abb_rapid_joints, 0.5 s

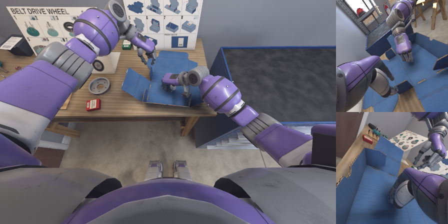R joints 38 24 -45 92 53 -51 -24, 451 5 14, 9 15 -98, 49 86 17, 0, tips 16 42 119, 17 53 123, 6 43 69, -10 40 62. L joints 75 17 -50 42 87 -83 -81, 560 100 105, 0 0 -100, 7 100 0, 9, tips 15 -30 124, 15 -64 125, 6 -44 74, -10 -40 66. Torso joints 523. Base. Head 0 66. Camera 81 -1 536, 41 0 -91, 0 -100 0
T_ROB_R: MoveAbsJ [38.3,24.0,-45.4,92.1,52.7,-51.0,-24.0], vmax, fine, tool0;
T_ROB_R: g_MoveTo 0.0;
T_ROB_R: Set_thumb [16.3,41.5,119.3];
T_ROB_R: Set_index [16.8,53.2,122.5];
T_ROB_R: Set_middle [6.4,43.3,69.4];
T_ROB_R: Set_ring [-9.9,40.2,61.7];
T_ROB_L: MoveAbsJ [75.1,16.7,-50.4,41.6,87.0,-82.8,-80.5], vmax, fine, tool0;
T_ROB_L: g_MoveTo 9.0;
T_ROB_L: Set_thumb [15.0,-29.7,124.1];
T_ROB_L: Set_index [15.4,-63.5,125.1];
T_ROB_L: Set_middle [6.0,-43.8,74.1];
T_ROB_L: Set_ring [-9.9,-40.2,66.2];
Set_torso [523.1];
Set_base [0.0,0.0,0.0];
Set_head [-0.1,65.8];

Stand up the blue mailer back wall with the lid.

T_ROB_R: MoveAbsJ [37.8,23.5,-45.8,90.4,52.9,-49.3,-25.5], vmax, fine, tool0;
T_ROB_R: g_MoveTo 18.9;
T_ROB_R: Set_thumb [14.8,20.0,125.8];
T_ROB_R: Set_index [15.4,66.4,125.9];
T_ROB_R: Set_middle [6.4,44.3,73.4];
T_ROB_R: Set_ring [-9.9,40.2,65.7];
T_ROB_L: MoveAbsJ [73.6,13.7,-50.4,35.0,86.2,-80.7,-87.0], vmax, fine, tool0;
T_ROB_L: g_MoveTo 6.1;
T_ROB_L: Set_thumb [15.0,-32.3,123.2];
T_ROB_L: Set_index [15.4,-61.8,124.2];
T_ROB_L: Set_middle [5.7,-43.7,74.2];
T_ROB_L: Set_ring [-9.9,-40.3,66.3];
Set_torso [522.2];
Set_base [0.0,0.1,0.0];
